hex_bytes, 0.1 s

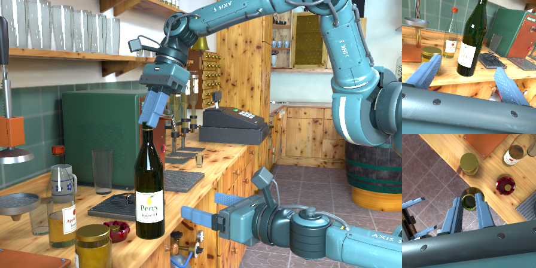R -110 107 817, -32 91 -27, -65 0 76, 22. L 9 253 707, -78 0 63, 63 -1 78, 89. Camera 409, 0 16 99, 100 -1 0

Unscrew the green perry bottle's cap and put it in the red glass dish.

82993D8167C580C887FF47FF7FE7F0800800800307
